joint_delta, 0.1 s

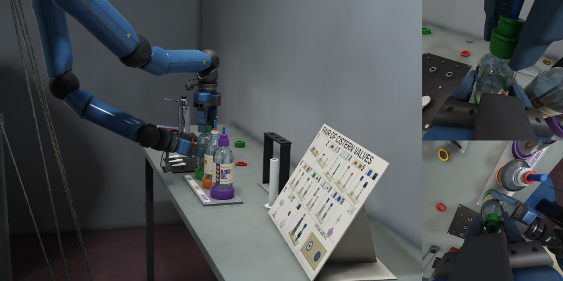R joints -34 44 44 0 -88 82, 575 114 1005, 0 0 -100, -75 -66 0, 46. L joints -24 1 67 -87 -30 100, 580 117 914, 93 14 -35, 15 -99 1, 73. Torso joints 845. Base. Camera 110 -1653 1383, 26 94 -23, 97 -26 2

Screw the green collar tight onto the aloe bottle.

R500500500499500502500 L498502498499494501511 B500500500
